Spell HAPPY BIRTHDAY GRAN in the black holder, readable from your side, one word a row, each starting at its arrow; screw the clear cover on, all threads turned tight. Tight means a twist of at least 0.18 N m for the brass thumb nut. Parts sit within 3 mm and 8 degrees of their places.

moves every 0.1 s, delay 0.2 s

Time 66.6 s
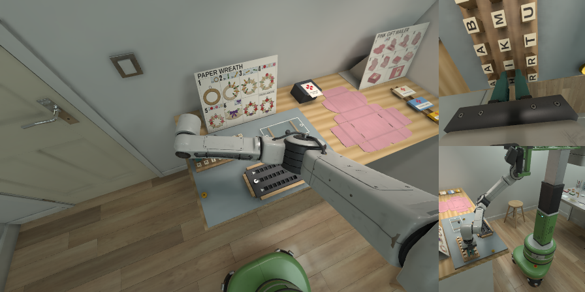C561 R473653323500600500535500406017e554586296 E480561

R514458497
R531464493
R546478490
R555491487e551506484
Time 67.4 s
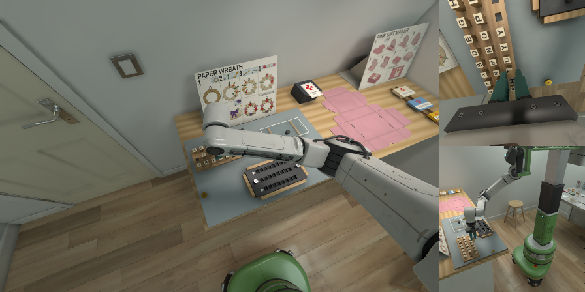C561 R503636317499600501535501406017e584586289 E480561

R559500486
R558501486
R556503487
R548510489
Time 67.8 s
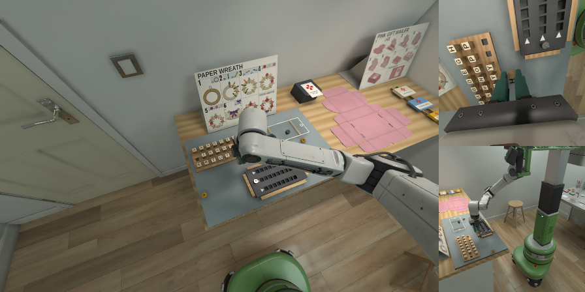C561 R526636311499600501535501406017e605584276 E480561

R539515491
R522518494
R509518498
R502514500
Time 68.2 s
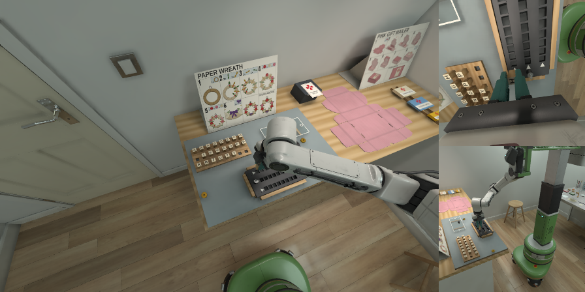C561 R542641308499600500535500406017e617582265 E480561

R501508500
hold
hold
hold
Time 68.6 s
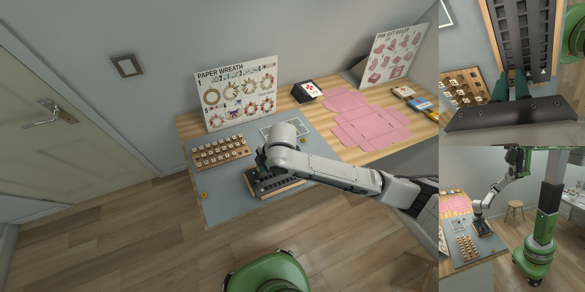C561 R543645308500600500535500406017e616582264 E480561

hold
hold
R500500500
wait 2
R499504500
R499508499
R499508499
R500505500
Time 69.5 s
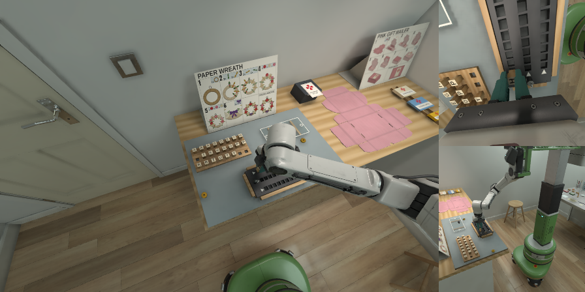C561 R542647308500600500535500406017e616583264 E480561

hold
hold
hold
R500502500
R500504500
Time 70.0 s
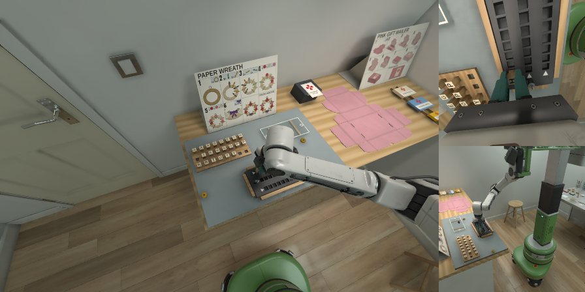C561 R542648308500600500535500406017e616583264 E480561

R500507500
R500510500
R500510500
R500507500
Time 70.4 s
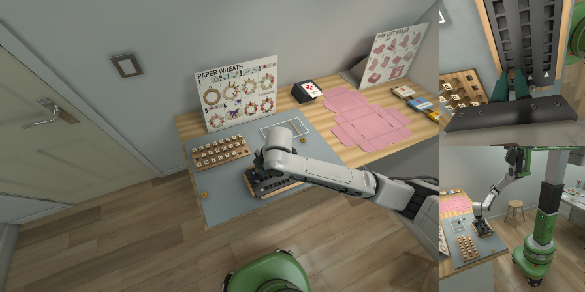C561 R542651308500600500535500406017e615584263 E480561

hold
R500501499
hold
hold
R500501499499500499511
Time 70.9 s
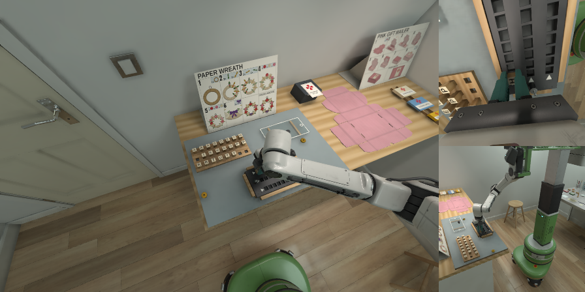C561 R542653308500600500535501406017e615584263 E480561

hold
hold
hold
hold
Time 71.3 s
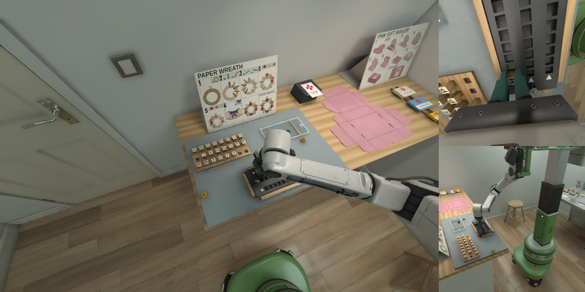C561 R542653308500600500535500406017e615584264 E480561

hold
R500495500
R500488500
R492480504
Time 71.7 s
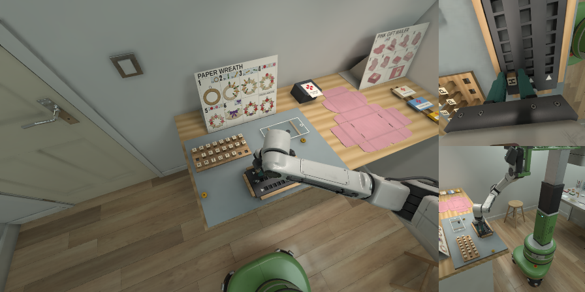C561 R542653308500600500535499406028e615584264 E480561

R478475510
R464479515
R455488519
R451496521
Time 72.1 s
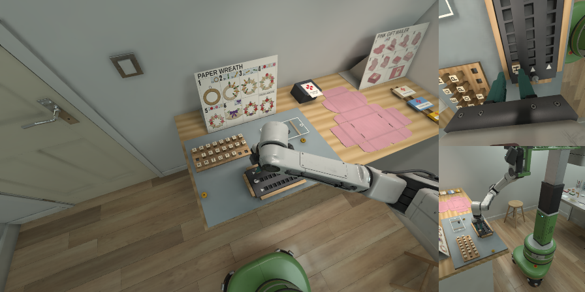C561 R534644311500600500535499406028e609584271 E480561

R449499523
R449500522
R449500522
R449500522501500501500
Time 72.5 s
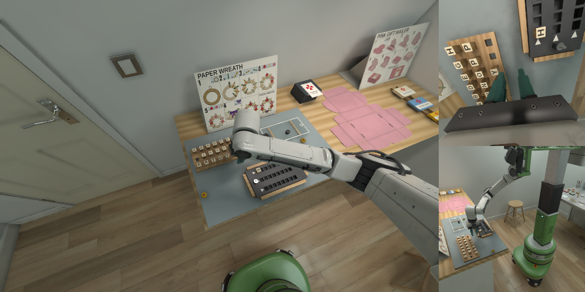C561 R514643320501600499535499406028e591587285 E480561

R449499523
R450500523
R450503523
R457509520
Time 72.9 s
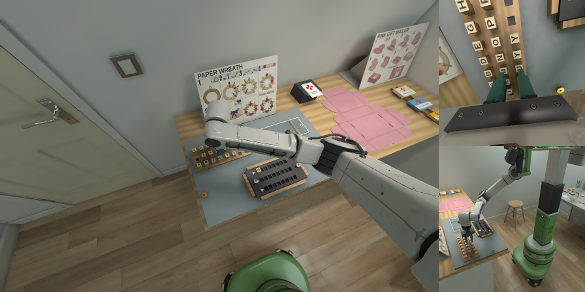C561 R493643329501600499535499406028e571584295 E480561

R467516515
R480521510
R492520506
R499516502
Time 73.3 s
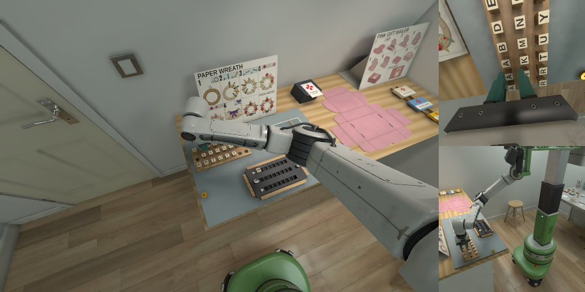C561 R478649335501600499535499406028e555582299 E480561

R501510500
R501505500
hold
hold
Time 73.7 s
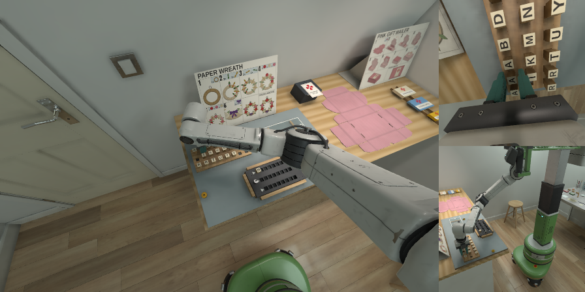C561 R478654336500600500535500406028e554583298 E480561

hold
R500499500500500500482
hold
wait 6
R500500500
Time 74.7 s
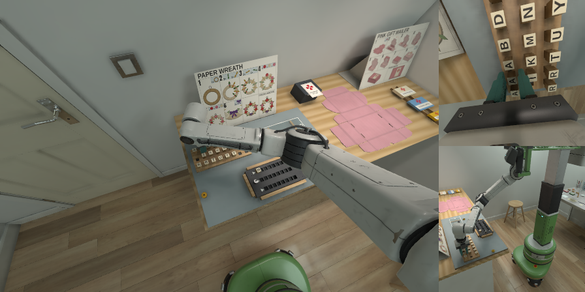C561 R478654336500600500535500406026e554583298 E480561

hold
R500499500
R500492500
R501482500e505493506
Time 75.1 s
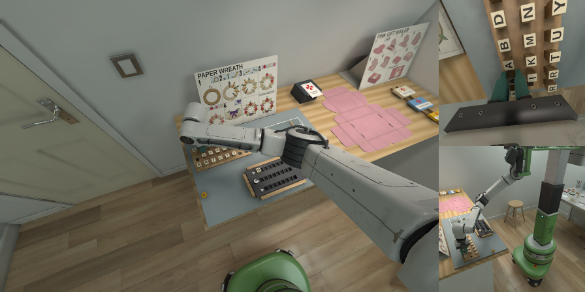C561 R478654336500600500535500406017e554583298 E480561

R504468498e511489508
R511459495
R526463490
R541477484
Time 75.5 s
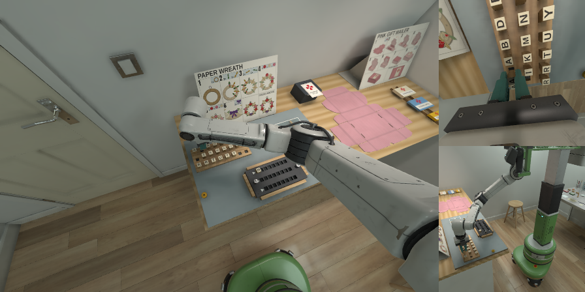C561 R480642335500600500535500406017e558580300 E480561

R550490481
R553496480e549510478
R554500479e549508475
R554501478e548507472
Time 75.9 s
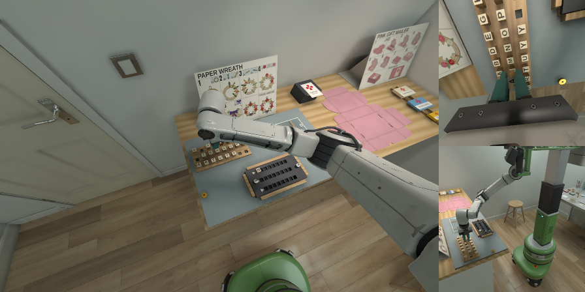C561 R498636328500600500535501406017e577584294 E480561

R553501479e546505470
R553501479
R554501479
R554501479
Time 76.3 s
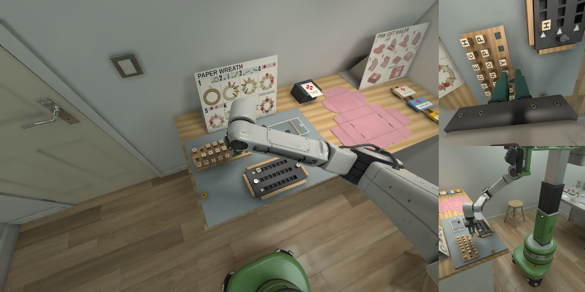C561 R520636320500600500535500406017e597586282 E480561

R553504480
R549508481
R536517486
R521524491
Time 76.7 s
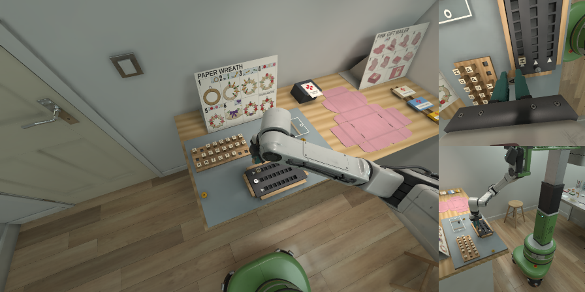C561 R542637312500600500535500406017e614583266 E480561

R509525496
R503519499
R500512500
R500506500
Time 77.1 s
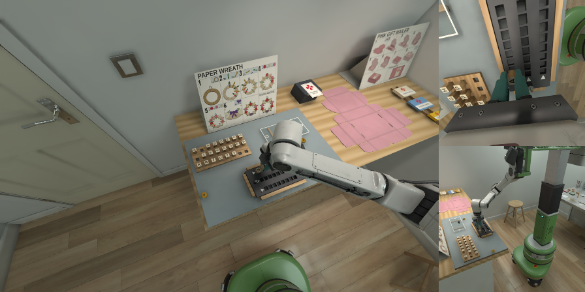C561 R547647309500600500535500406017e617584260 E480561

R500503500
hold
hold
hold
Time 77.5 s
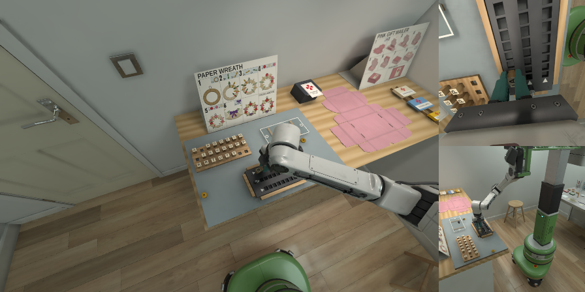C561 R547648310500600500535500406017e617584260 E480561

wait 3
R500501499
R500503499
R500506500
R500509500
R500510500
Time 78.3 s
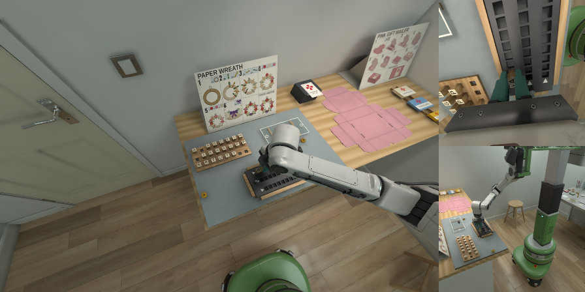C561 R547650309500600500535500406017e617584260 E480561

R500508500
R500504500
hold
hold
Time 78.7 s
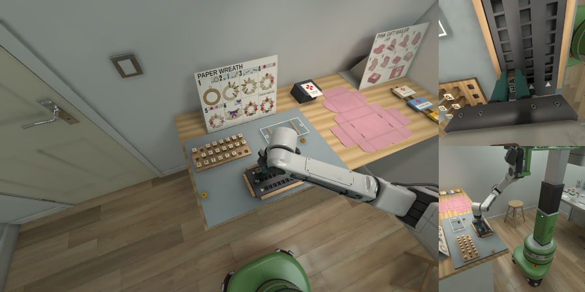C561 R547653309500600500535500406017e616585260 E480561

R500501500500500500511
hold
hold
hold
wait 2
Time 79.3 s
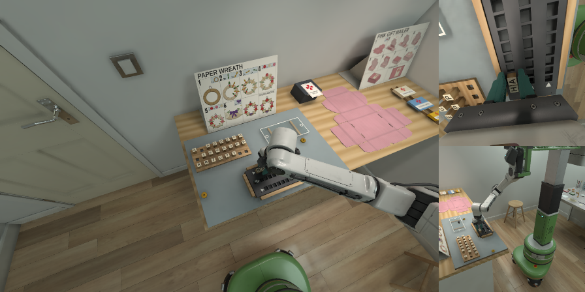C561 R547653309500600500535500406028e616585260 E480561

R500496500
R500489500
R496481505
R488476514
R479478526
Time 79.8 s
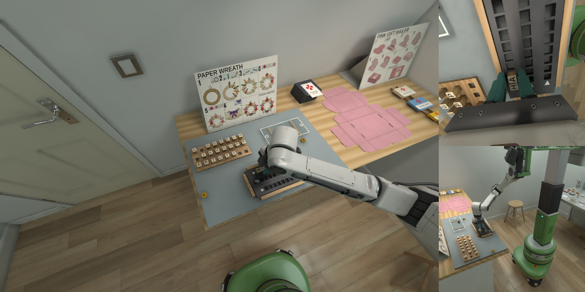C561 R547649310500600500535500406028e616584261 E480561

R472486534
R468495539
R467499540
R468501539
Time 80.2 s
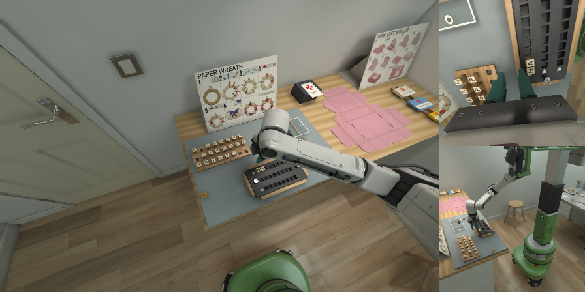C561 R536643323500600500535499406028e607584275 E480561

R469505538
R475511532
R483518523
R491521512
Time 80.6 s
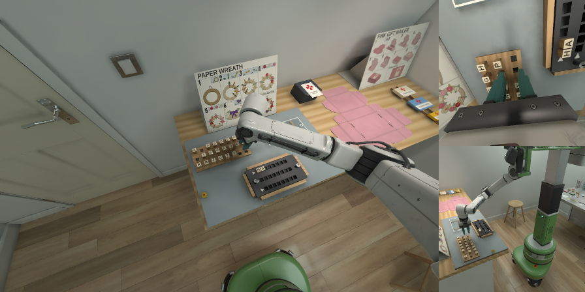C561 R524645338500600499535499406028e592583288 E480561

R497519505
R500513501
R500508500
R500504500
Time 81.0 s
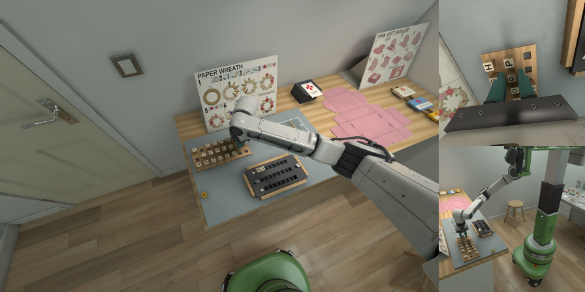C561 R521653341500600500535500406028e588584289 E480561

hold
hold
hold
R500500500500500500482
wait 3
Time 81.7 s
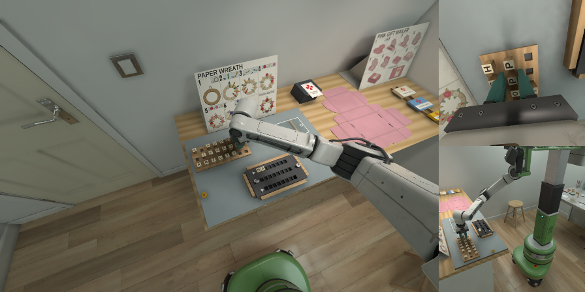C561 R521654341500600500535500406028e588585289 E480561

hold
hold
hold
hold
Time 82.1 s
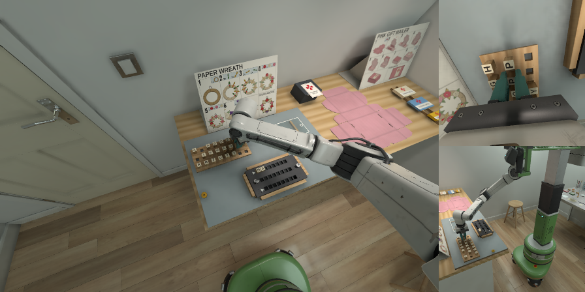C561 R521654341500600500535500406017e588585289 E480561

R500495499
R500486499
R503473498
R507460494
R517459485e524490494
R528471472e534495481
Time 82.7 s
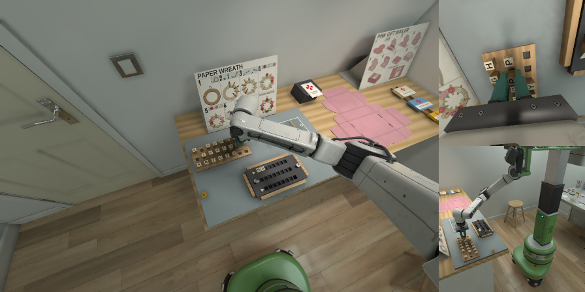C561 R522646341500600500535500406017e591582289 E480561

R538485462e539501468
R542495458e540504459
R542501458
R541505459
